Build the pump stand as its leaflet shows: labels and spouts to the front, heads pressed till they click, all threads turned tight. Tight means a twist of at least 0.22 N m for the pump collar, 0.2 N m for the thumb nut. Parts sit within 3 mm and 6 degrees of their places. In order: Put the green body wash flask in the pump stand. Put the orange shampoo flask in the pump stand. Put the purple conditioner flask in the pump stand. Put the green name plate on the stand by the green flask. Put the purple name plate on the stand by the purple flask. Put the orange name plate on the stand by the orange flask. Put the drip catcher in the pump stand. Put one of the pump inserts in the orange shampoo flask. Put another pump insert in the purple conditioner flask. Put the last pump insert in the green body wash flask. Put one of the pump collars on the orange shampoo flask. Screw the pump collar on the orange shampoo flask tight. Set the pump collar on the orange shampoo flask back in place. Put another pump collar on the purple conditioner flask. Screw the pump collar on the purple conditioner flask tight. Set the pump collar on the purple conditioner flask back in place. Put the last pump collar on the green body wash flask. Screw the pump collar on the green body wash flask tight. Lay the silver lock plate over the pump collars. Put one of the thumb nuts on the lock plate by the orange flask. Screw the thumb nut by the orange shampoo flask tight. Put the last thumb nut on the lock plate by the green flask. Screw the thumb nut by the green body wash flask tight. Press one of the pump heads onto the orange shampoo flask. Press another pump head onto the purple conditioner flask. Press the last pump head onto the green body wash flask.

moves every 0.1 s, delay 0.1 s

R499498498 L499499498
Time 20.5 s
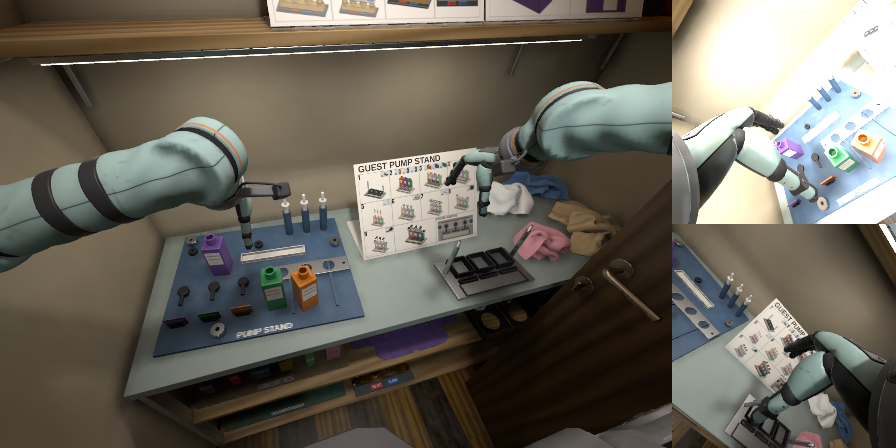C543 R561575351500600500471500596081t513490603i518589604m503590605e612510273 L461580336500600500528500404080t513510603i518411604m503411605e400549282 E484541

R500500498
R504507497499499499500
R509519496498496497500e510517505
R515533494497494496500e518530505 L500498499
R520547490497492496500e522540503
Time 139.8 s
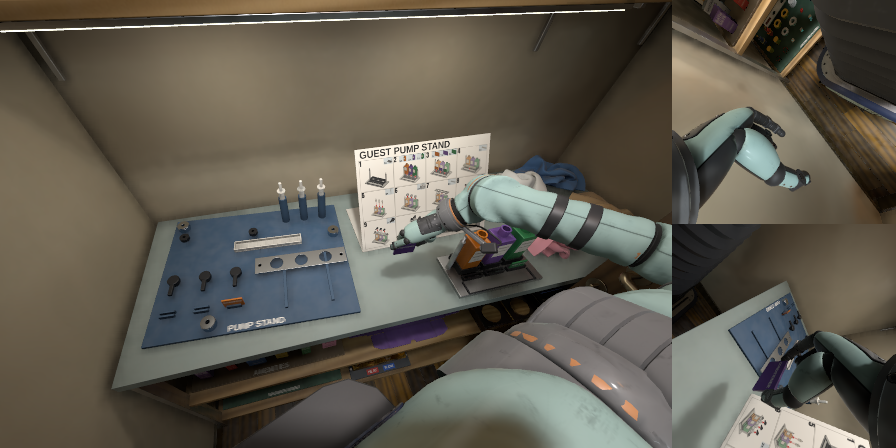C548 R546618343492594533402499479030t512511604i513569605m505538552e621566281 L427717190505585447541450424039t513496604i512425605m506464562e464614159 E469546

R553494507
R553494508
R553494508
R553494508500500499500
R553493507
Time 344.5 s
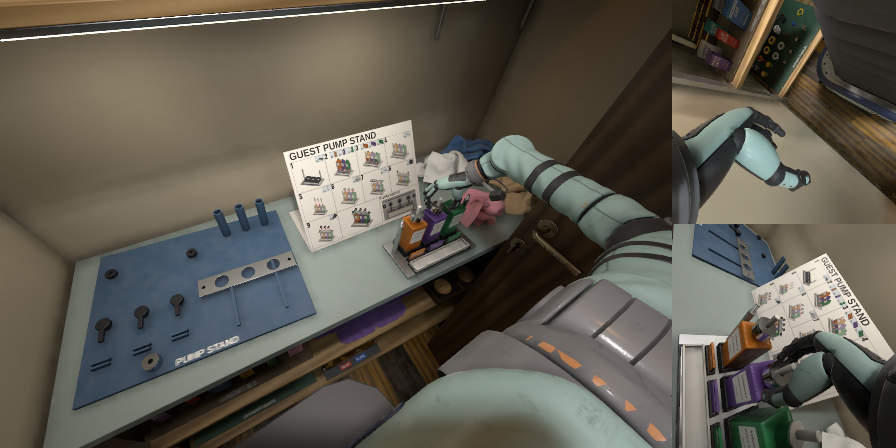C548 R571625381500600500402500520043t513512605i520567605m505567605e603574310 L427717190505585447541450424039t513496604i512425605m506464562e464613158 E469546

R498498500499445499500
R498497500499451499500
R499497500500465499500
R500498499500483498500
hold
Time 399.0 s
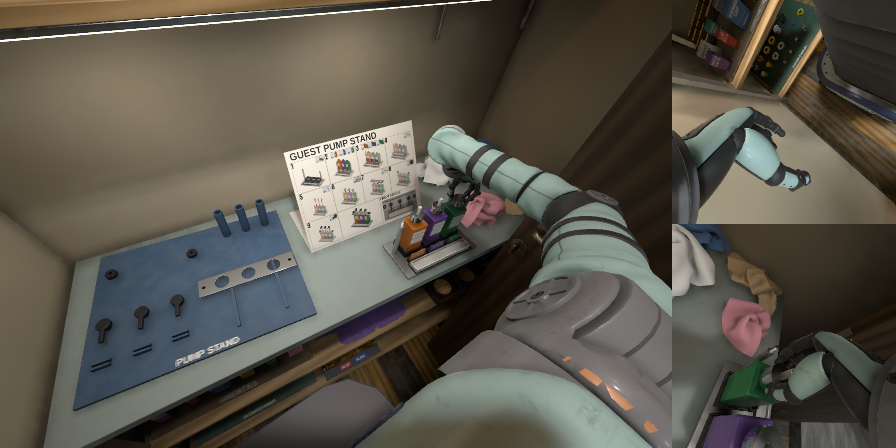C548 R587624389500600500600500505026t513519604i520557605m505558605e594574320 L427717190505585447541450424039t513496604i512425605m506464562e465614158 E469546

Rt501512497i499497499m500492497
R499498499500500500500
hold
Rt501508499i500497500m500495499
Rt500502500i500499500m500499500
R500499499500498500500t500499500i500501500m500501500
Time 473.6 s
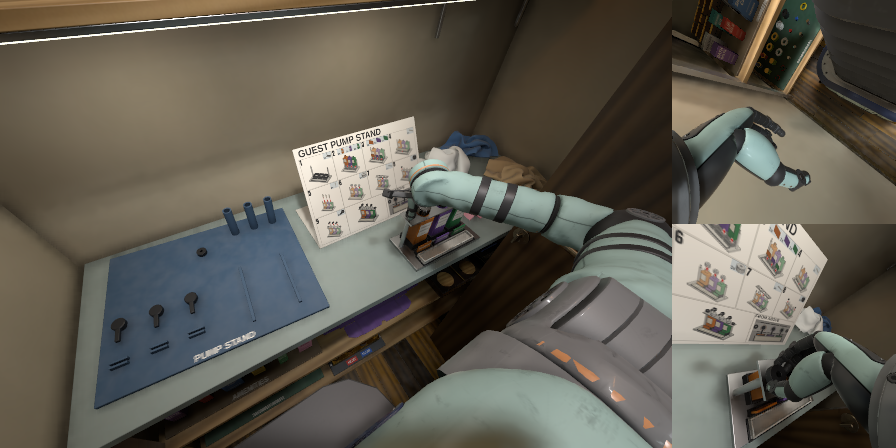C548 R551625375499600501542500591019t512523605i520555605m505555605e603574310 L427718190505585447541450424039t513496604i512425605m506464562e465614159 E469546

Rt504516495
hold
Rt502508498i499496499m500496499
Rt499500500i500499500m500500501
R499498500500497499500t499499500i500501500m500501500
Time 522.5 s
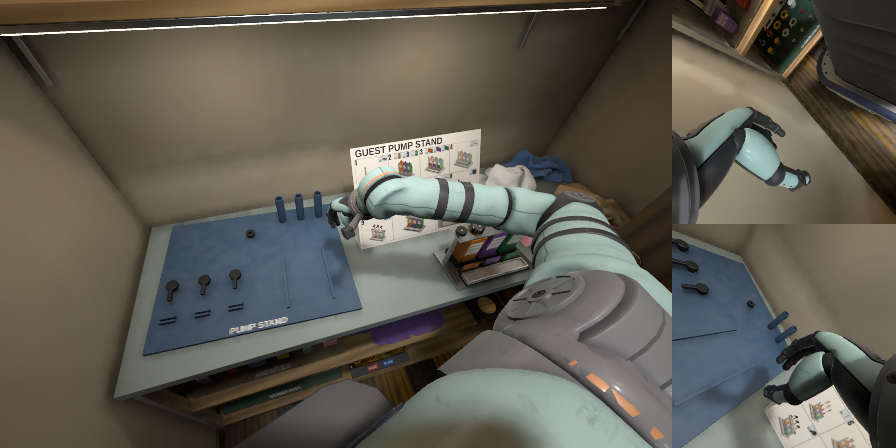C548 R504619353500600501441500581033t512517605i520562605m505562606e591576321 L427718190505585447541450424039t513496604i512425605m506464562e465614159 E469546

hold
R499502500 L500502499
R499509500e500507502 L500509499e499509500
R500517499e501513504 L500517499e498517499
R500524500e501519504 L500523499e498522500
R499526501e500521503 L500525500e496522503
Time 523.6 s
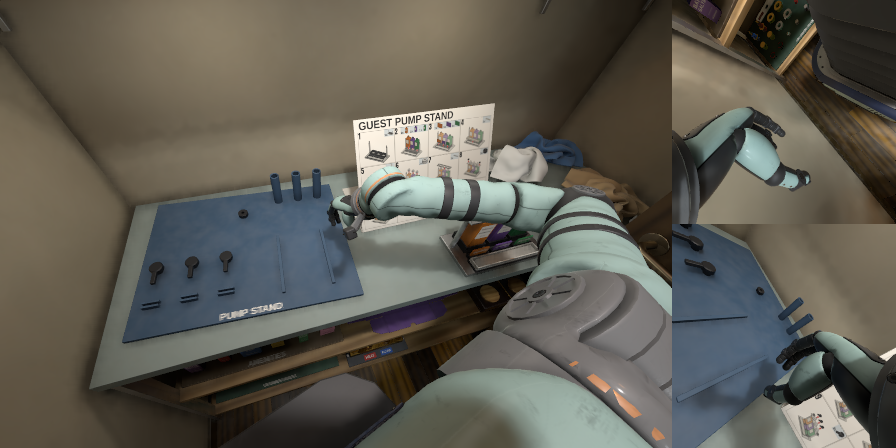C550 R507620348500600501441500581033t512517605i520562605m505562606e595573319 L431718184505585447541450424039t513496604i512425605m506464562e465613155 E469546

R500504500e501505504 L499506501e501510498
hold
hold
L500500499
hold
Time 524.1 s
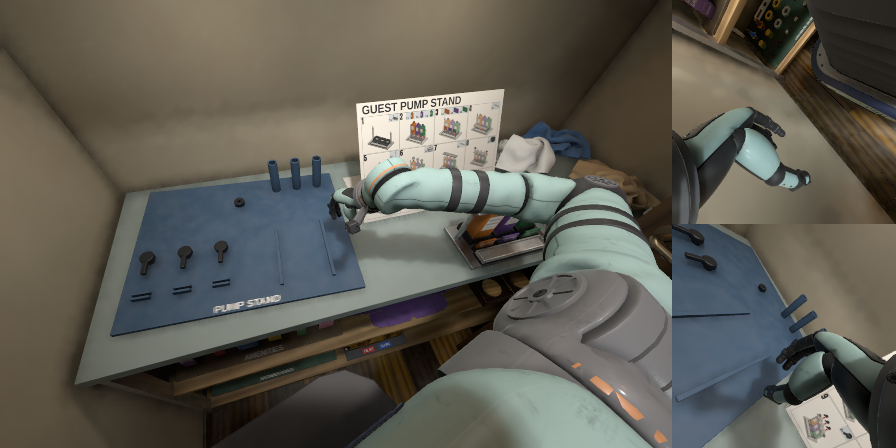C551 R509617346500600501441500581033t512517605i520562605m505562606e596569318 L432715183505585447541450424039t513496604i512425605m506464562e467610152 E469546

Rt500498500i500501500m500501500
R493500503t500496500i500503500m500503500
R484500506500501500500
R472501511500502500500
R462502516500502500500
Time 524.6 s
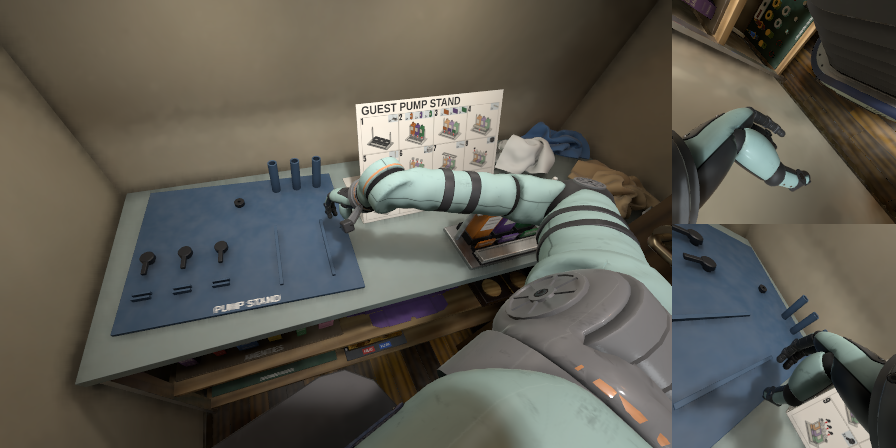C551 R504617348500600500442500581039t512514605i520565605m505565606e589574321 L432716183505585447541450424039t513496604i512425605m506464562e467610152 E469546

R455502519500503500500
R452502520500503500500
R450503521501503500500
R450503521501503501500
R451502520501503501500
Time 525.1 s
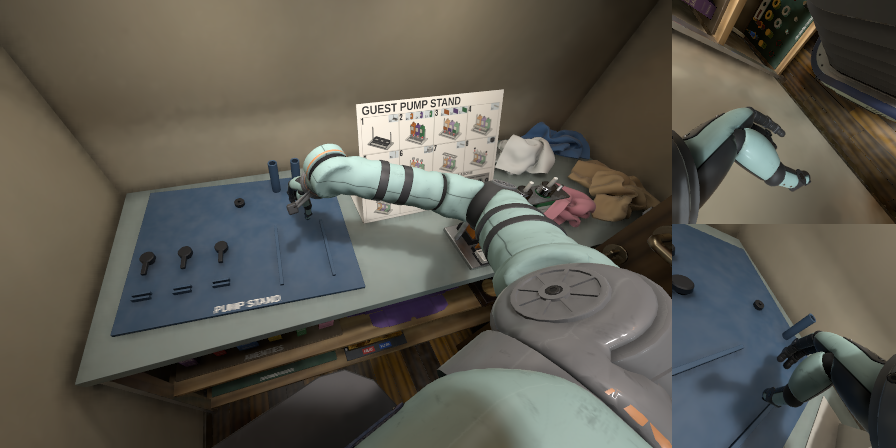C551 R479619359501600500446501584040t512513605i520565605m505565606e562583329 L432716183505585447541450424039t513496604i512425605m506464562e467610152 E469546

R452502520501503500500
R452502521501503501500
R451502521501503501500
R455501519501503501500
R460501517501502501500
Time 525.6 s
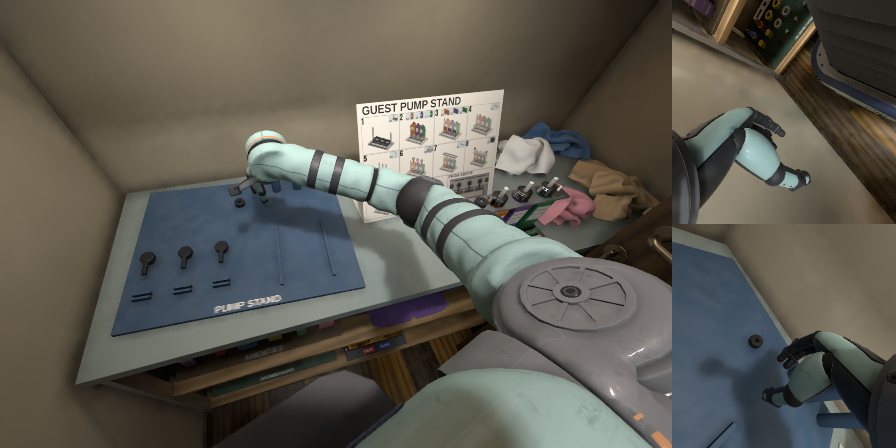C551 R452622371501600499451502587040t512513605i520565605m505565606e533581330 L432716183505585447541450424039t513496604i512425605m506464562e467610152 E469546

R470501512501502501500
R480500508
R490499505
R496499503
R498499501
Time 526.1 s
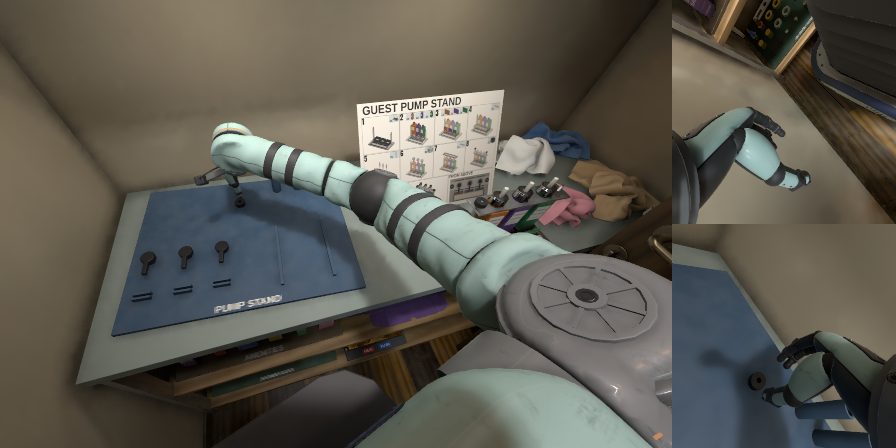C551 R440622376500600499453501588040t512513605i520565605m505565606e520578327 L432716183505585447541450424039t513496604i512425605m506464562e467610152 E469546

hold
hold
hold
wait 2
R502498499
hold
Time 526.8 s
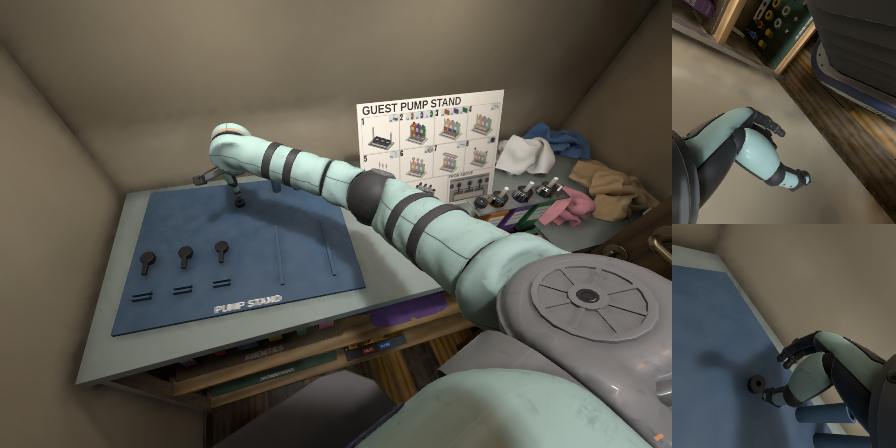C551 R440622377500600500453500588040t512513605i520565605m505565606e520578327 L432716183505585447541450424039t513496604i512425605m506464562e467610152 E469546

R501498499
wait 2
R501506499
R501514498
R501519498501501500500
R502521499
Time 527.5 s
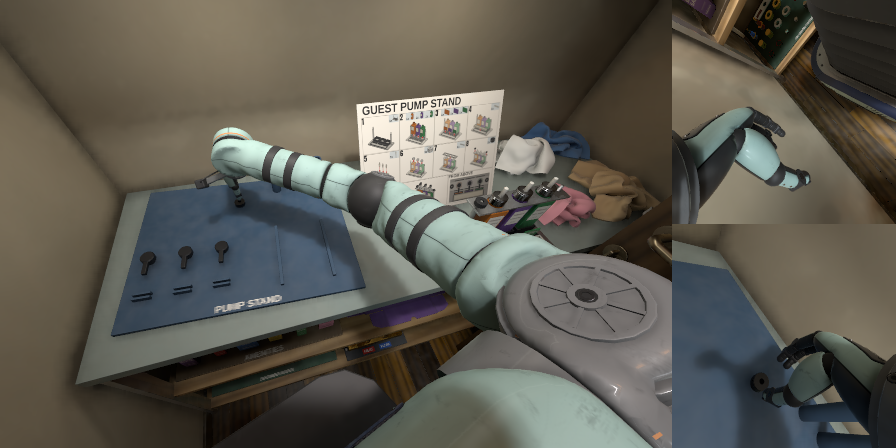C551 R440627376500600500453500588040t512513605i520565605m505565606e519580326 L432716183505585447541450424039t513496604i512425605m506464562e467610152 E469546

R501517499
R501512499
R501507500
R501503500
hold
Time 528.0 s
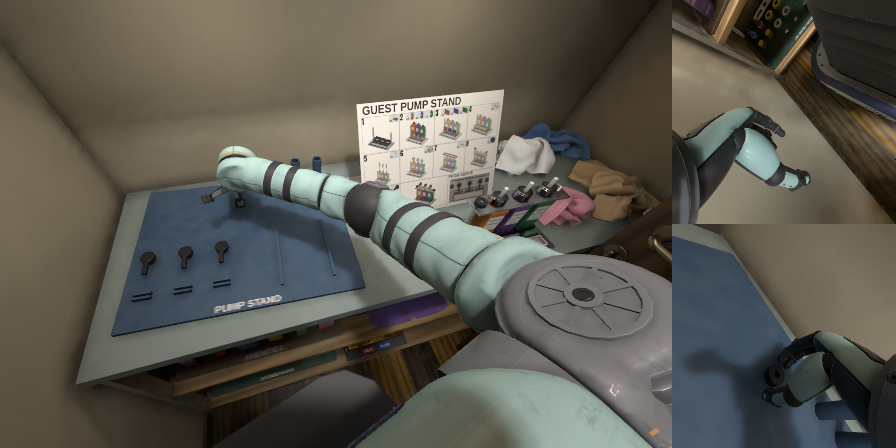C551 R440635376500600500454500589040t512513605i520565605m505565606e518582324 L432716183505585447541450424039t513496604i512425605m506464562e467610152 E469546

R501499499
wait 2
Rt501504500i500497500m500497500
Rt501506500i500495500m500494500
hold
Rt500505500i500495500m500494500
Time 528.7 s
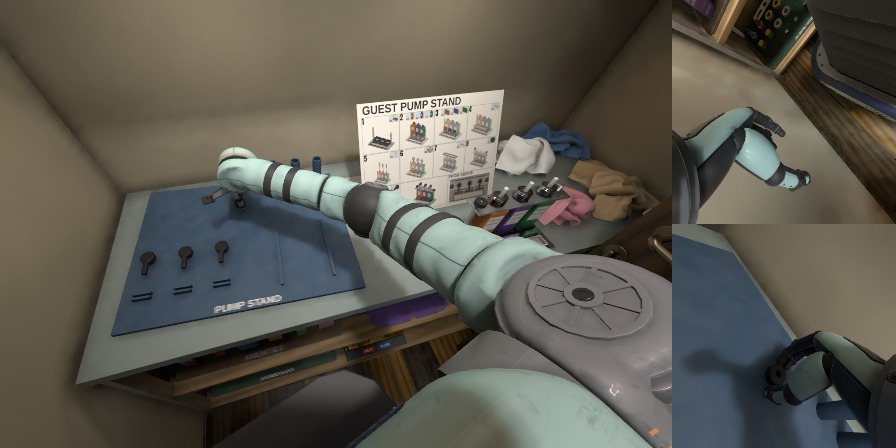C551 R440635376500600500454500589031t513518605i520561605m505560606e518582324 L432716183505585447541450424039t513496604i512425605m506464562e467610152 E469546

Rt500505500i500495500m500494500
Ri500495500m500494500
Rt500505500i500495500m500494500
Rt500500499i500497500m500499499
Rt500507498i500498499m500497498
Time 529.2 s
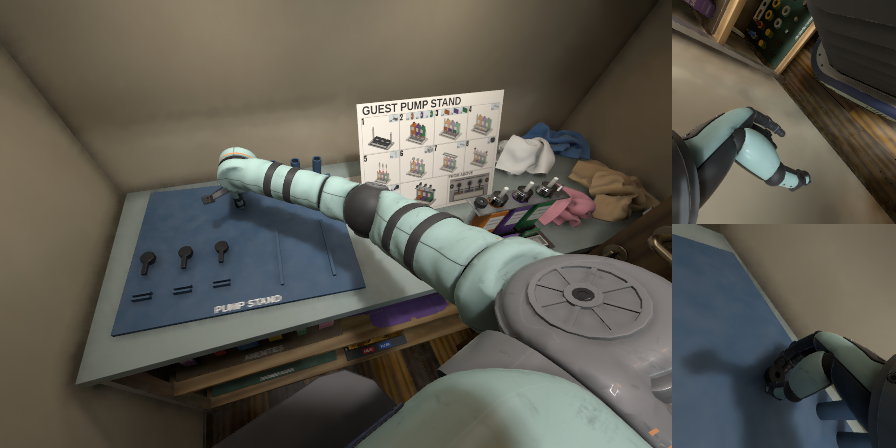C551 R440635376500600500454500589022t513520605i520556606m505554606e518582324 L432716183505585447541450424039t513496604i512425605m506464562e467610152 E469546

Rt501513496i499496498m500494497
Rt501518495i499494498m500492497
Ri499493498
Rt501515496
R501495499
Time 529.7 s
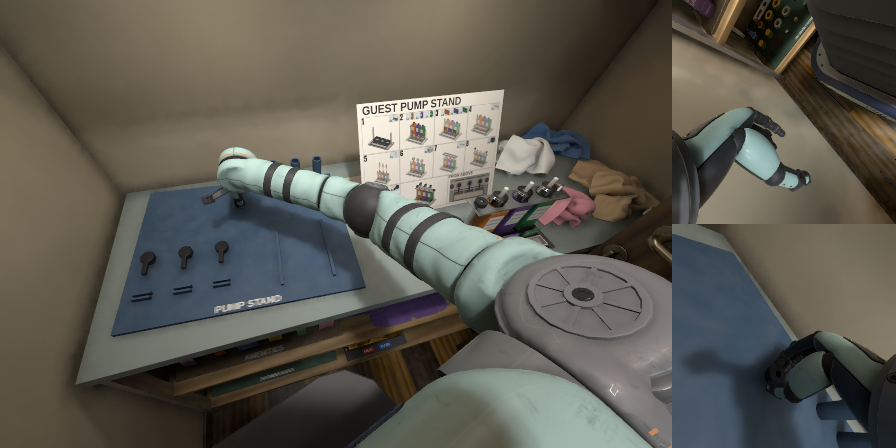C551 R440635376500600500454500589020t513523604i520556605m505554605e518582324 L432716183505585447541450424039t513496604i512425605m506464562e467610152 E469546

R501490499
R500482500
R501477500
R501478499e503491506
R501483499
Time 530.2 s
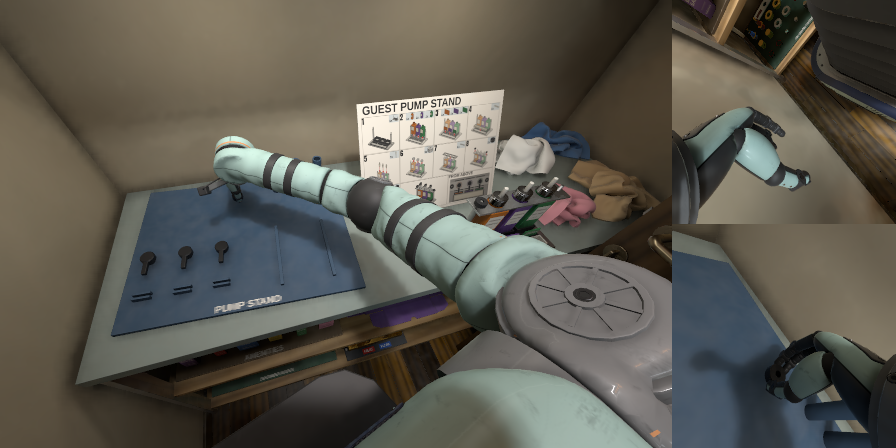C551 R440627376500600501454500589020t513523604i520556605m505554605e520579326 L432716183505585447541450424039t513496604i512425605m506464562e467610152 E469546

R501489500
R500494499
R500496499
hold
hold
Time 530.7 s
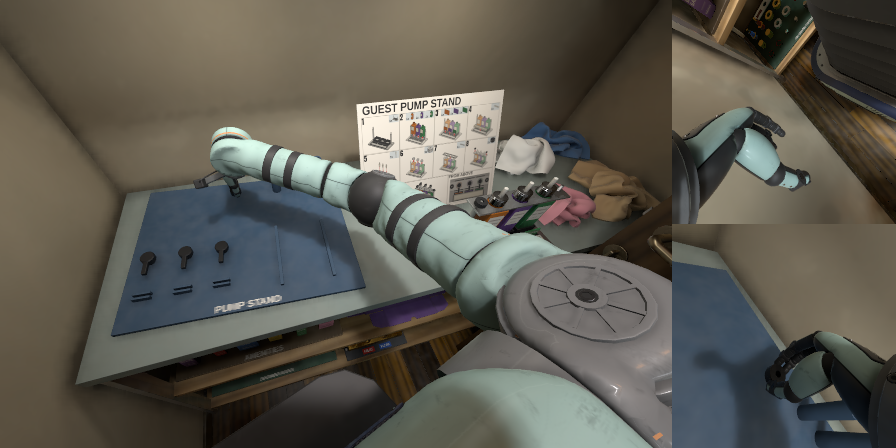C551 R440624376500600500454500589020t513523604i520556605m505554605e520578327 L432716183505585447541450424039t513496604i512425605m506464562e467610152 E469546

hold
R501489500
R501478500
R501464499
R502452499
R506447499
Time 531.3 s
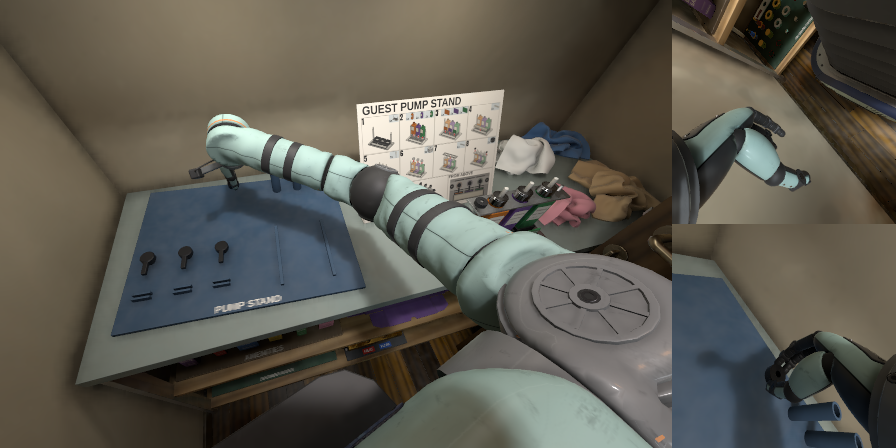C551 R440612376500600501454500589020t513523604i520556605m505554605e521573329 L432716183505585447541450424039t513496604i512425605m506464562e467610152 E469546

R512447499500501500500e509478511
R525452499499502500500
R537460499499504500500
R547473498500505500500
R554485498500505499500
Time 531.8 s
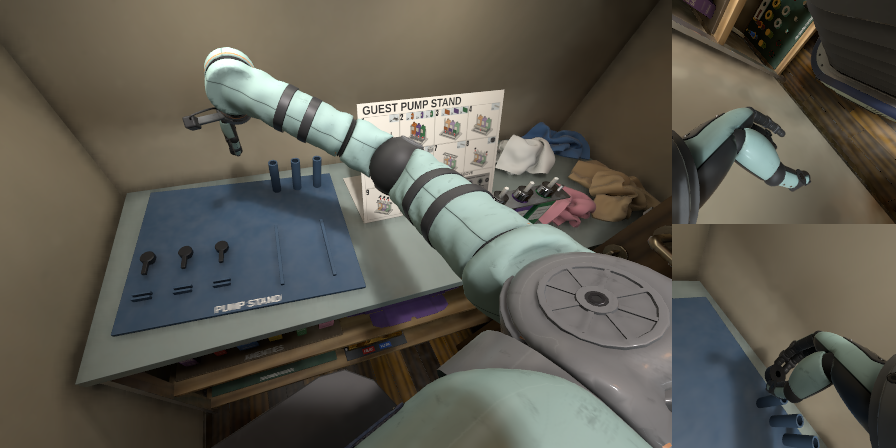C551 R453588376499600501457499590020t513523604i520556605m505554605e535566335 L432716183505585447541450424039t513496604i512425605m506464562e467610152 E469546

R556493498499506499500
R556497498499506499500
R556498498499506499500
R557499498499506499500
R557499498499506499500
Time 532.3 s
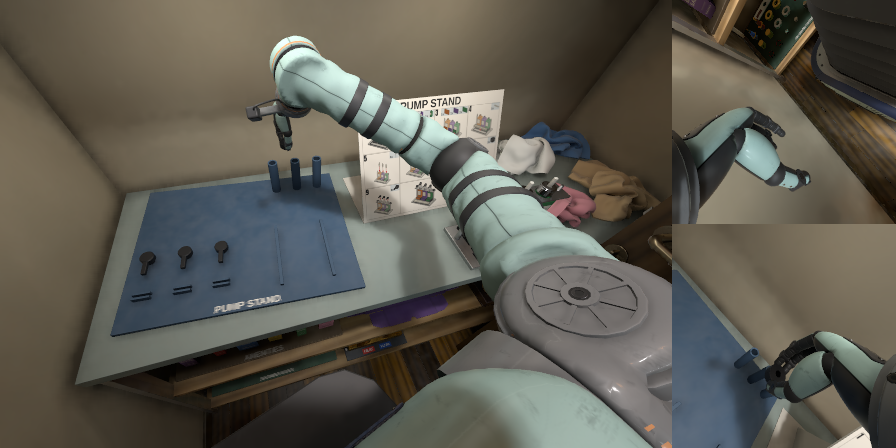C551 R482585375500600501467499594020t513523604i520556605m505554605e561567335 L432716183505585447541450424039t513496604i512425605m506464562e467610152 E469546

R557498497499506499500
R556498497499506500500
R556498498499506500500
R556498498499506499500e546487477
R556498497499506499500e545485473
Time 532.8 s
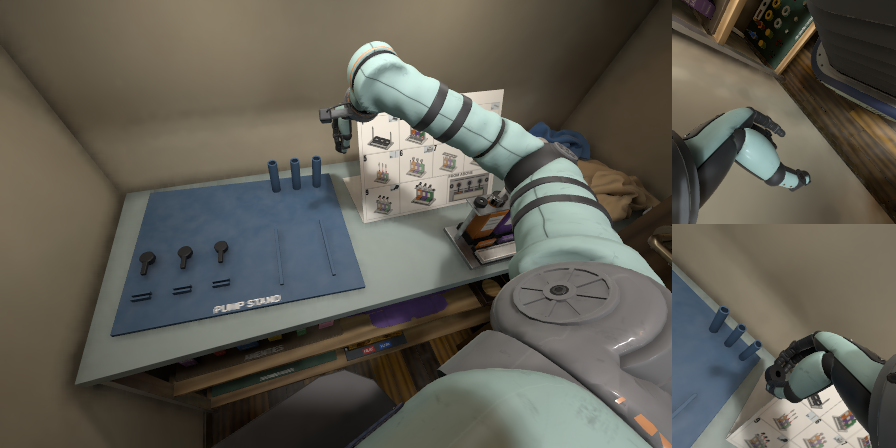C551 R513585374499600501477499597020t513523604i520556605m505554605e588561326 L432716183505585447541450424039t513496604i512425605m506464562e467610152 E469546

R557499497499506499500
R556498498499506499500
R556497498500506500500e535475465
R555497497500506499500e531486465
R553498497499505499500e525504468
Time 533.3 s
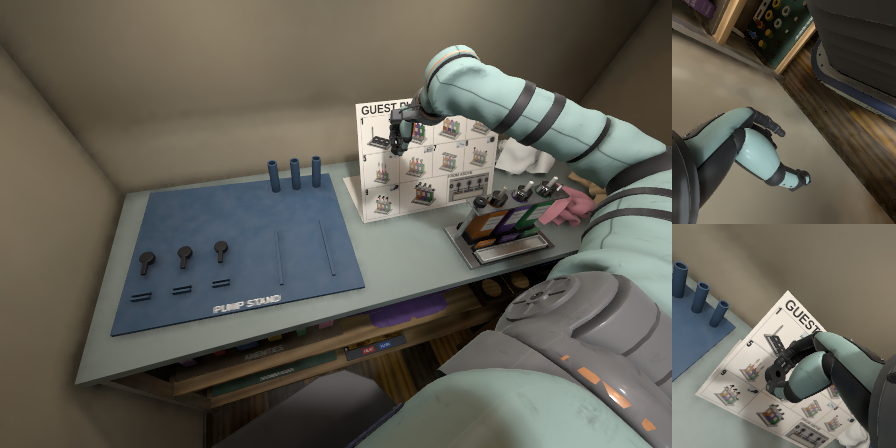C551 R544584374499600500488499599020t513523604i520556605m505554605e609551307 L432715183505585447541450424039t513496604i512425605m506464562e467610152 E469546

R554498498499505499500e521520469
R556498498500506499500e515526473
R557498498500507499500
R556499498500507499500
R555498498500507499500
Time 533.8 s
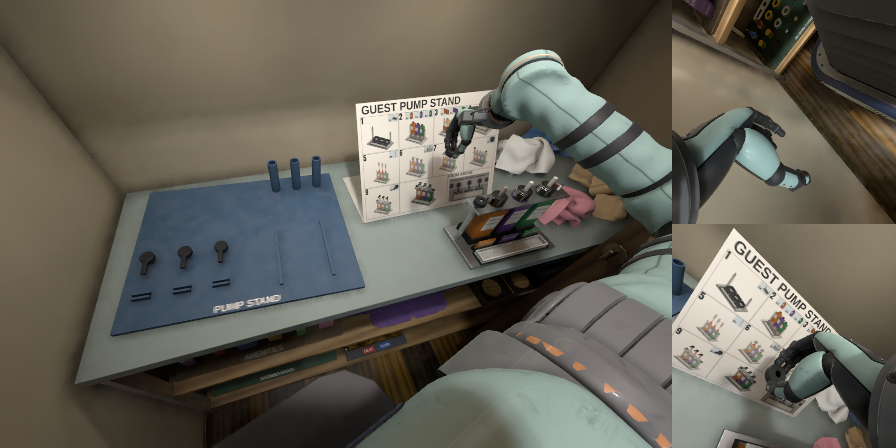C551 R574583373499600500498500600020t513523604i520556605m505554605e618563292 L432715183505585447541450424039t513496604i512425605m506464562e467610152 E469546

R555499498499506499500
R555499498499506499500
R556499498500506499500
R556499498500506499500
R555499498500507499500
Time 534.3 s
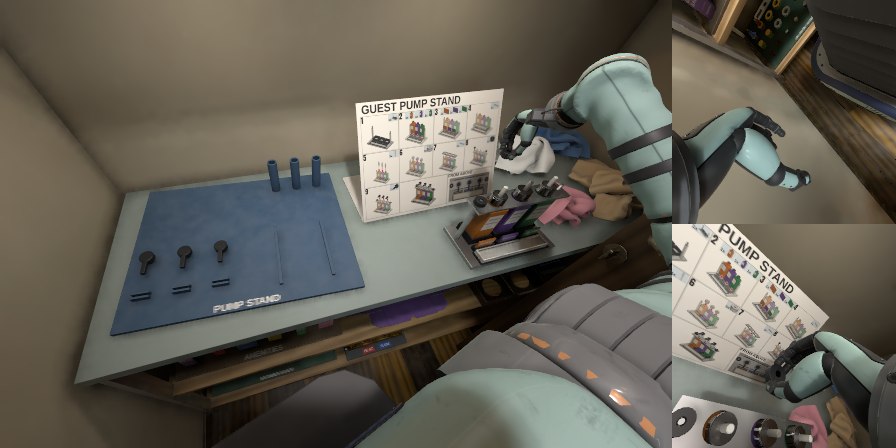C551 R604583372499600500509500600020t513523604i520556605m505554605e620569283 L432715183505585447541450424039t513496604i512425605m506464562e467610152 E469546

R555499498499507499500e499506497
R555502498499506499500
R553507498500506499500
R546516498500505499500
R537523498500504498500
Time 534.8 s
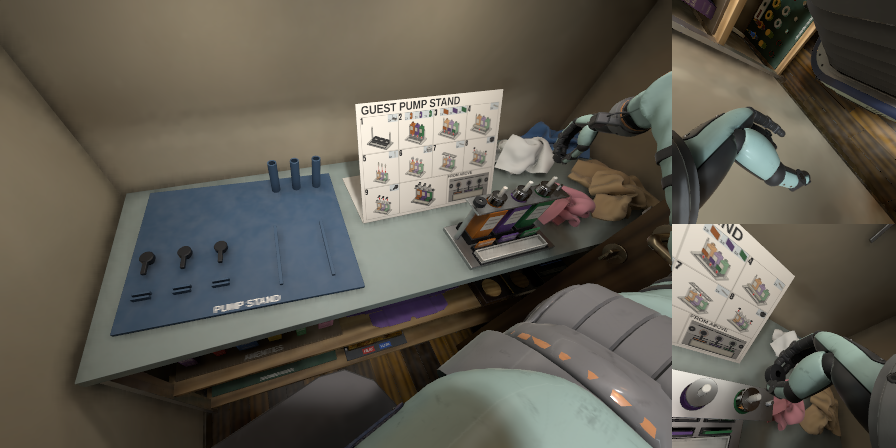C551 R634585371499600500520500598020t513523604i520556605m505554605e619571283 L431716183505585447541450424039t513496604i512425605m506464562e466610152 E469546

R522523499500503498500
R508519499
R501512500
R499506500
hold
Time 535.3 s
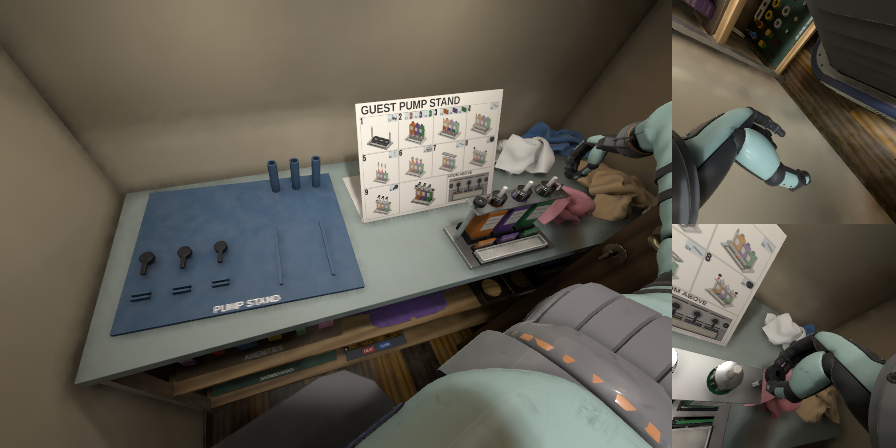C551 R642595371500600500523500597020t513523604i520556605m505554605e618575283 L431715183505585447541450424039t513496604i512425605m506464562e466610152 E469546

hold
hold
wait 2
R497498500
hold
R498499500
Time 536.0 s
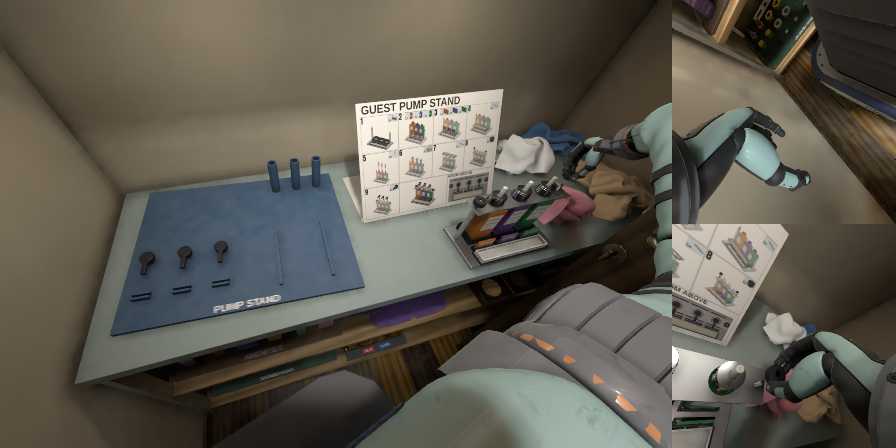C551 R642595371500600500523500597020t513523604i520556605m505554605e618576283 L431715183505585447541450424039t513496604i512425605m506464562e466610152 E469546

hold
hold
R499498499500493500500
R498498499500486501500
R498499498500483501500
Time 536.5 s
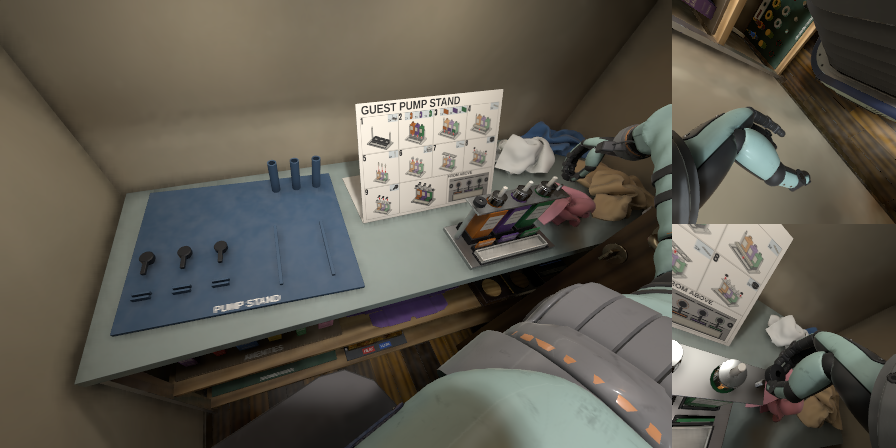C551 R642595371500600500513500599020t513523604i520556605m505554605e618575283 L431716183505585447541450424039t513496604i512425605m506464562e466610152 E469546

R499499498500482500500
R499501498500484500500
R499503498500487500500
R498506499500493500500
R498509499500498500500
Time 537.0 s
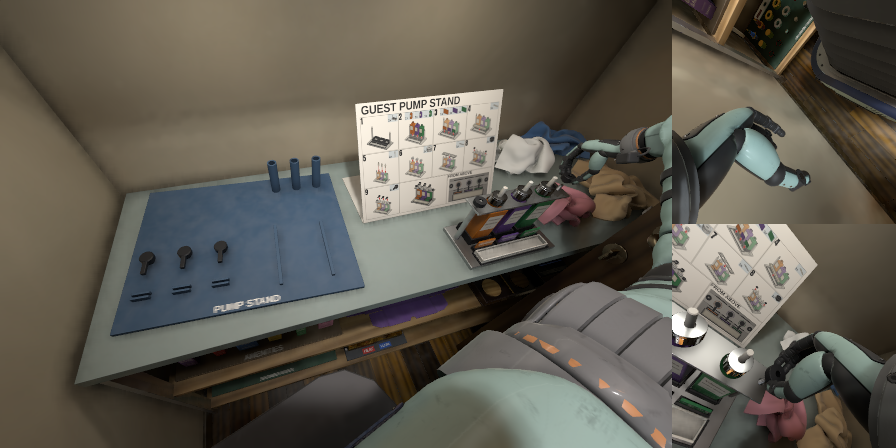C551 R641597370499600500487500599020t513523604i520556605m505554605e617575285 L431715183505585447541450424039t513496604i512425605m506464562e466610152 E469546

R499510500
R499509500
R499506500
R499502500
hold
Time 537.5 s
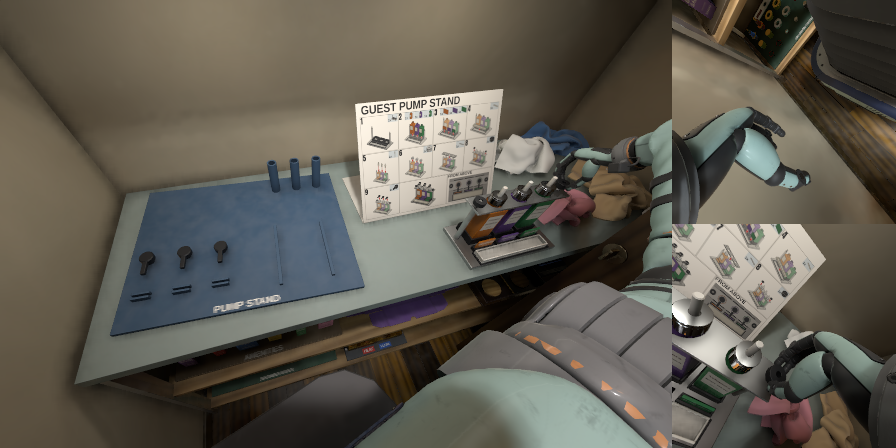C551 R641602370499600500487500599019t512523604i520555605m505555605e616578285 L431715183505585447541450424039t513496604i512425605m506464562e466610152 E469546

hold
R498499499500519500500
R498499499500539500500e502509485
R498499499499549500500
R498499499499553500500t504514496i499492498
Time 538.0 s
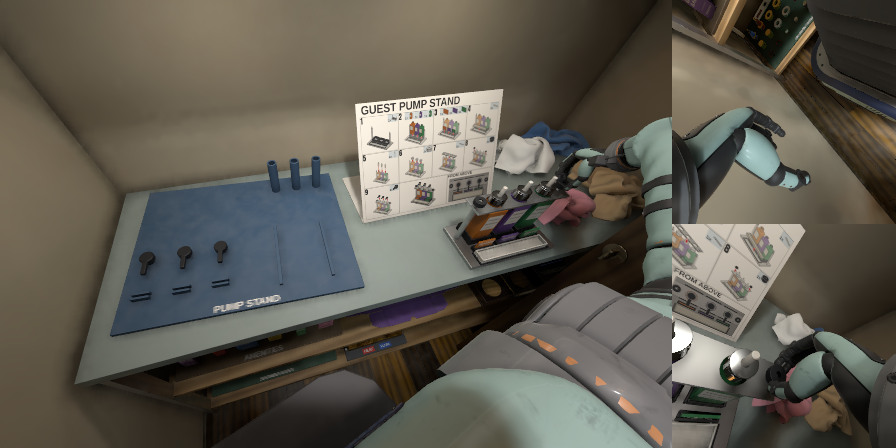C551 R641602370499600499533501594019t511523604i520556605m505555606e617579281 L431716183505585447541450424039t513496604i512425605m506464562e466610152 E469546

R498499500500556499500e497498511
R498500500500557499500
R498500500500557500500
R499499500500557500500
R499499500500557499500
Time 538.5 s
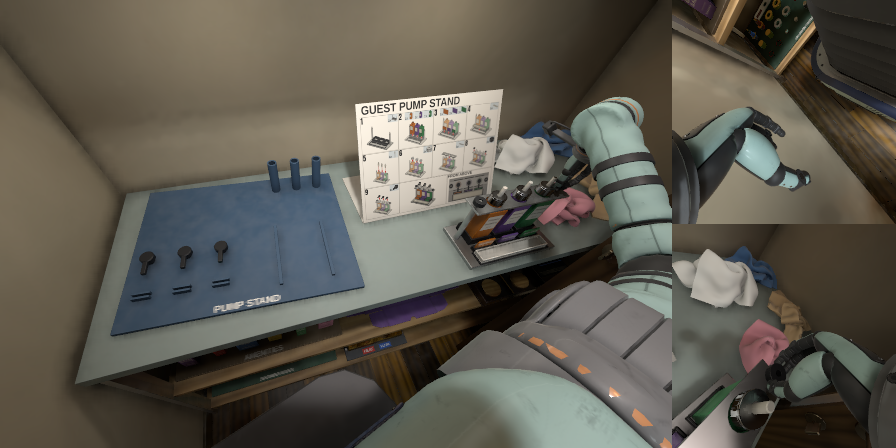C551 R642602370498600500598502517019t514523604i520556605m505555605e612578294 L432716183505585447541450424039t513496604i512425605m506464562e466610153 E469546

R499499500499555499500
R499499500499550499500
R499499500499543499500e462488545
R498499499499526499500
hold
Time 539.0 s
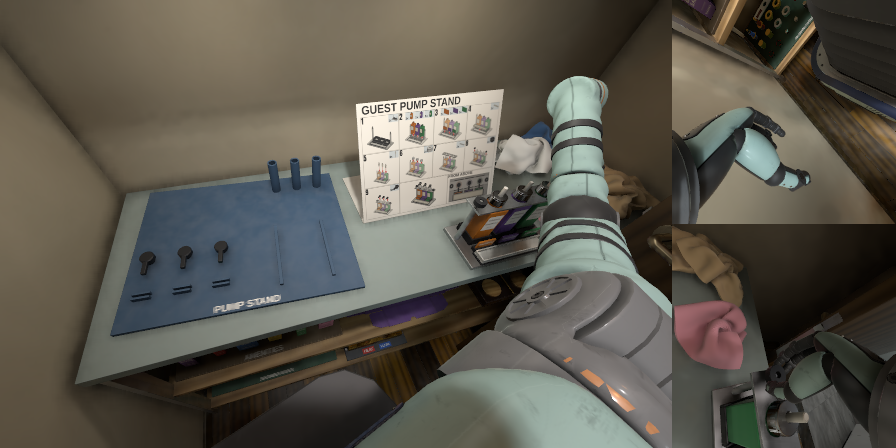C551 R642602370499600500580501440019t513522604i520555605m505554605e595574317 L432716183505585447541450424039t513496604i512425605m506464562e467610152 E469546

R499499499
hold
Rt501512497i499494498m500495498
Rt500504499i500498499m500498499
R499499500500499500500t500499500i500501500m500501500e498502500
R499499500500496500500t500498500i500501500m500501500e498506499
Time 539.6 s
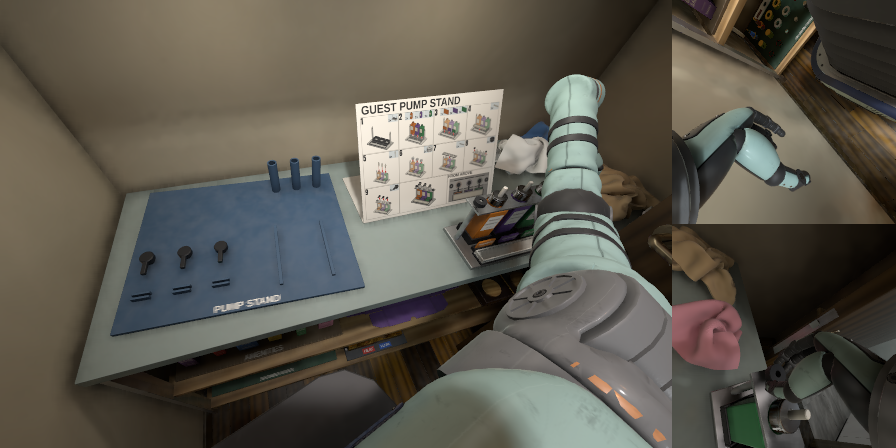C551 R642602370499600500580500440021t514522604i521556605m505555605e594575317 L432716183505585447541450424039t513496604i512425605m506464562e466610152 E469546

R499498500500491500500t500498500i500502500m500502500e500510494
R499495499500477500500t500497500i500502500m500502500
R500492499501462500500t500497500i500503500m500503500
R500493499501452500500m500502499
R500496498500446500500m500503500
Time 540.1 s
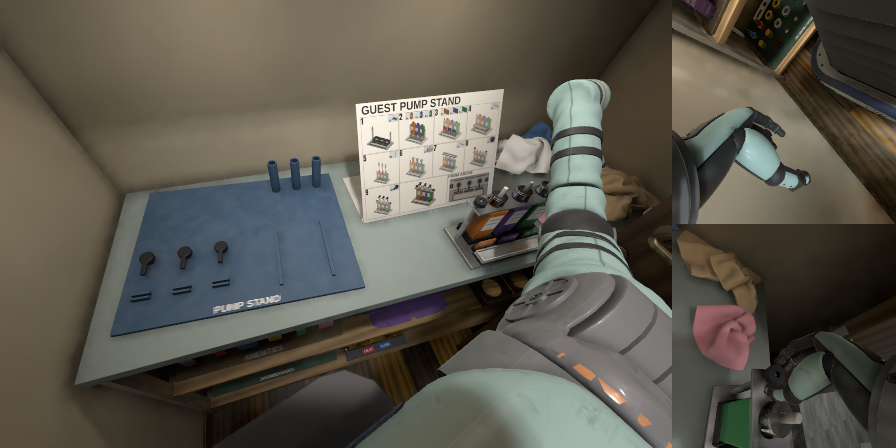C551 R642601370499600500598501480028t513518604i521559605m505558605e604582303 L432715183505585447541450424039t513496604i512425605m506464562e467610152 E469546

R499497498500444500500
R499497499501443501500t499500500i499501500
R499497500501443501500
R500497500501444501500
R500498500501444501500e503502489
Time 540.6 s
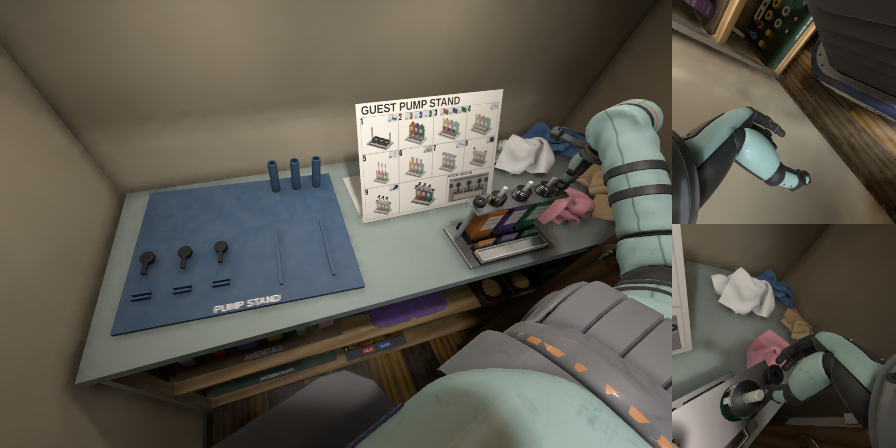C551 R641600370500600499565501576031t513518604i520561605m505561605e616580283 L431716183505585447541450424039t513496604i512425605m506464562e466610153 E469546

R500499500501445501500
R500502501501450501500
R499504501501458500500
R499502500501475500500
R499499500501491500500
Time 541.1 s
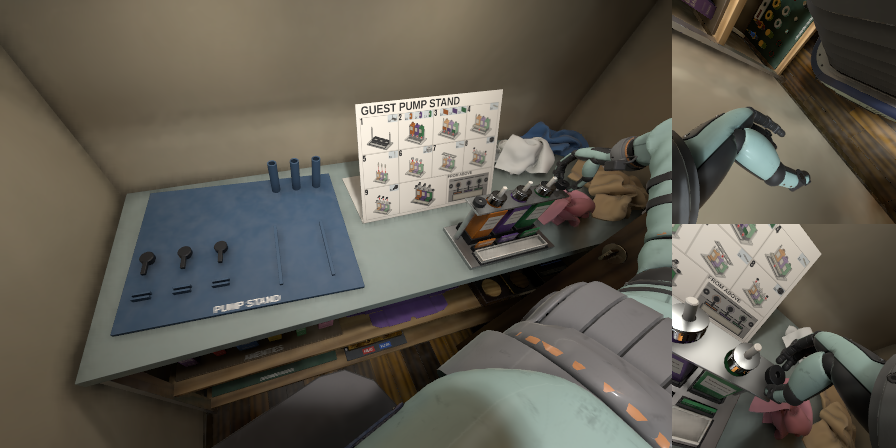C551 R641602370499600500481500598031t513518604i520561605m505561605e615578287 L431716183505585447541450424039t513496604i512425605m506464562e466610152 E469546

hold
R499499499
R499499499t500502500i500498500m500497500
Rt500504500i500496500m500495500
R499499500499501500500t500504500i500496500m500495499
